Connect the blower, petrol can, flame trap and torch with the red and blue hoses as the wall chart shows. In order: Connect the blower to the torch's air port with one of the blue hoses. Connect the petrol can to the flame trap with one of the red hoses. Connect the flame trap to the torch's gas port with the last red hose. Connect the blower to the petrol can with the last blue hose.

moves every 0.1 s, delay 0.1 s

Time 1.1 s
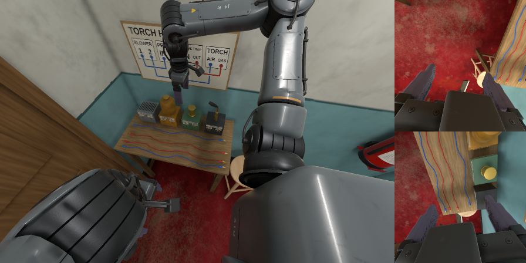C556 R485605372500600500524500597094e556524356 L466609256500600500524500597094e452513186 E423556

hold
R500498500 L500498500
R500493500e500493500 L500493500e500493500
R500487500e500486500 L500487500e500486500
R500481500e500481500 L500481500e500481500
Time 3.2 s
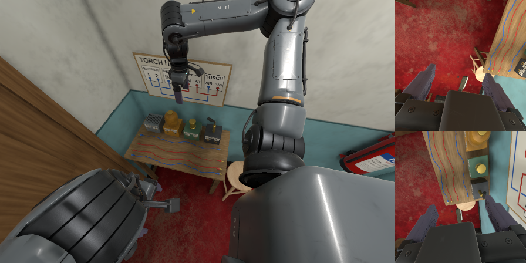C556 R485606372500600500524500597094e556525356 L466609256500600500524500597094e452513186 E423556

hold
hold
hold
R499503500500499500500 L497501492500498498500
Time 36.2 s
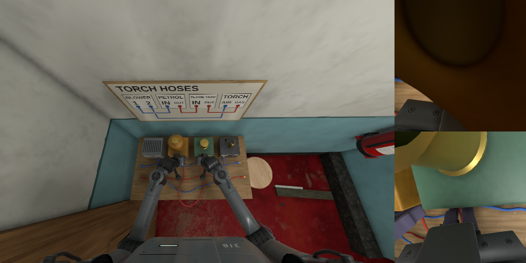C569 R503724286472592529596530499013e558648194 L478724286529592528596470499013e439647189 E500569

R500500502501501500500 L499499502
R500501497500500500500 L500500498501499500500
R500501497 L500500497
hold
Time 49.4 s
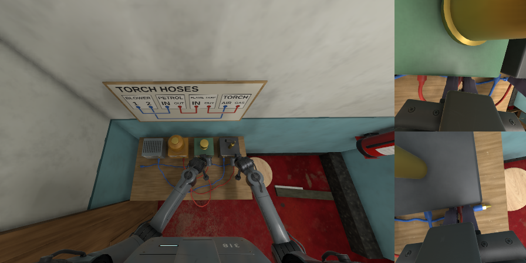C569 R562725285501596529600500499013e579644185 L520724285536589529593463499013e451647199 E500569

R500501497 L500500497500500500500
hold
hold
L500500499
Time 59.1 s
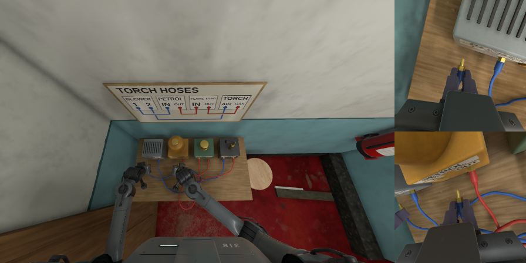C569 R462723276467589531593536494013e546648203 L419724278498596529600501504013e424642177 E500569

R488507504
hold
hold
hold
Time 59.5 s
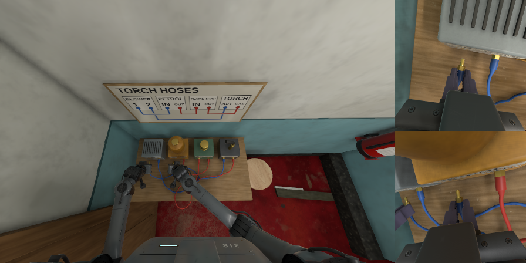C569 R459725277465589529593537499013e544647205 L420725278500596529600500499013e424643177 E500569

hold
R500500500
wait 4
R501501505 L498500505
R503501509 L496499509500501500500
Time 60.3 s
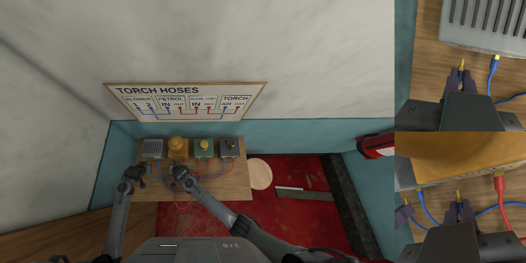C569 R460725278465589530593537499013e544647206 L419725279500596529600500500013e424643178 E500569

R502500511 L496499510
R501500509 L498500507
R500500507 L499500506
R500500507 L499500507
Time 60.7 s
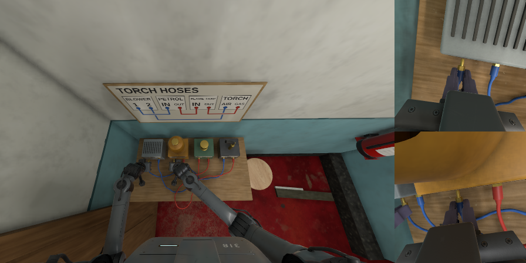C569 R461725282465589530593537499013e543647208 L419724282500596529600500499013e424644181 E500569

R500499509501500500500 L499499508
R500499511 L500498510
R500499514 L500498513501500500500
R500498517502501500500e500500510 L500497515502500500500
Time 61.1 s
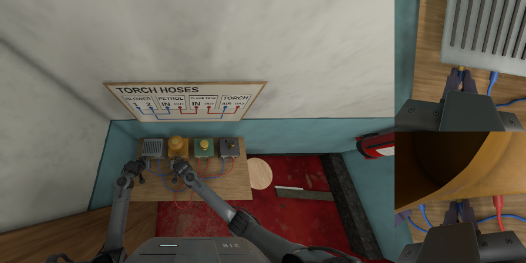C569 R461725285465589530593537499013e542647210 L418724285500596529600500499013e424645185 E500569

R501497519e500500511 L500497517503500500500
R501497522 L500496520
R500497520 L500496518503500500500
hold
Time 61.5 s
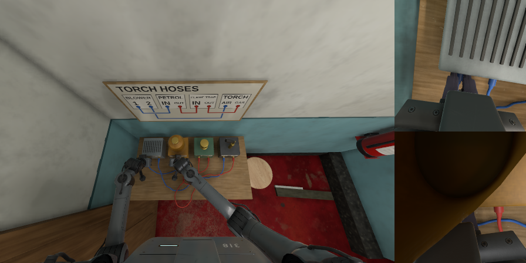C569 R461725287465589529593537500013e542646213 L419724287500596528600500499013e424645188 E500569

R500497519504502501500
hold
hold
R500498513 L500497512503500500500
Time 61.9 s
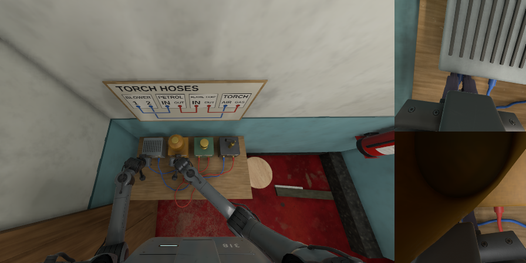C569 R461725287464589529593537500013e542646213 L418724287500596528600500499013e424645188 E500569

R500499507502501500500 L500498507502500500500
R500500502501501500500 L500499502
R500501497500500500500 L500500498501500500500
R500502496 L500500498
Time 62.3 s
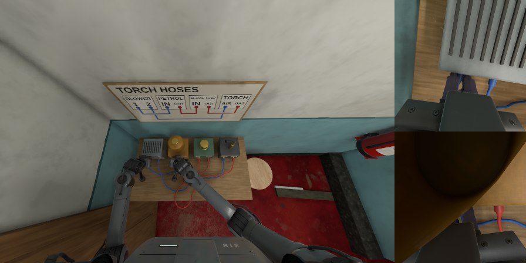C569 R461725286465589530593537499013e543647210 L418724286500596529600500499013e424645185 E500569

hold
L500500498
R500502496499500500500
R500500499500500500500
L500500497
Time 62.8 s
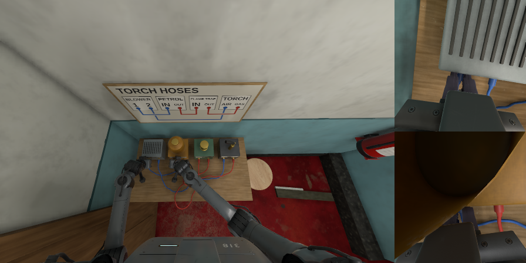C569 R461725286464588531593537500013e543647210 L418725286500595530600500499013e423645184 E500569

hold
hold
R500500498500500500519 L500500497499500500519
hold
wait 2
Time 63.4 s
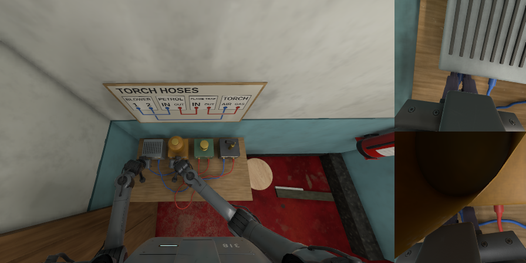C569 R461725285464588530593537500030e543647210 L418725286500596529600500499024e424645184 E500569

hold
hold
hold
hold
R503493495499500500500 L500492496
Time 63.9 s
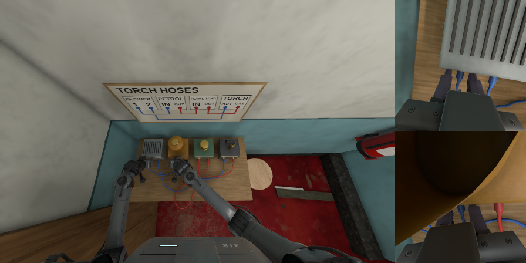C569 R461725285464588530593537500032e543647210 L418724285500596529600500499032e424645184 E500569

R506485488 L499482490
R506476479 L499474480
R504469472 L498469473
R502467469 L496468468
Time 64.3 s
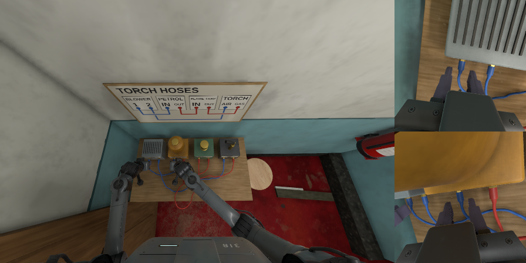C569 R463715277464589530593538500032e549648202 L418713277500596529600500499032e428643176 E500569

R501469468 L496470468
R500476474 L496476474
R500484482 L497484482
R499491492 L499492491
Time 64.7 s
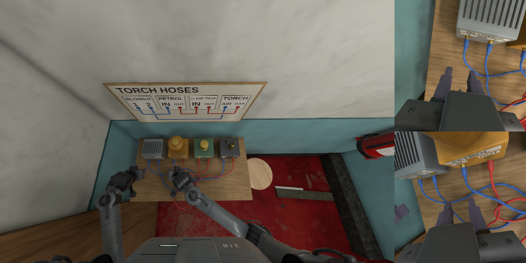C569 R463704266464589530593538499032e556648197 L416703267500596529600501499032e438640168 E500569

hold
hold
hold
hold
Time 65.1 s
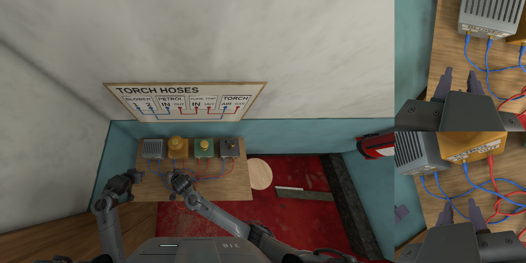C569 R463703264464589530593537499032e556649197 L416702265500596529600500499032e439640168 E500569

hold
hold
hold
hold
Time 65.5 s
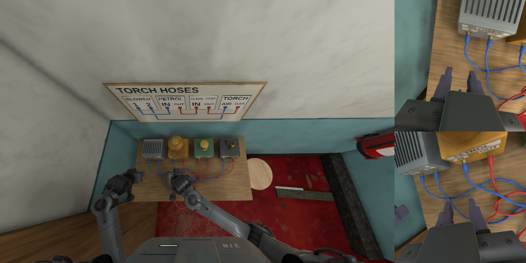C569 R463703265464589530593537499032e556649197 L416702265500596529600500499032e439640168 E500569

hold
hold
hold
hold
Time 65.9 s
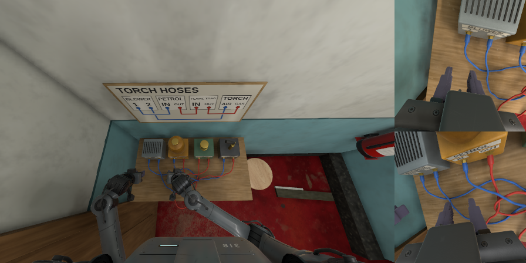C569 R463703265464589530593537499032e556649197 L416702265500596529600500499032e439640168 E500569

done
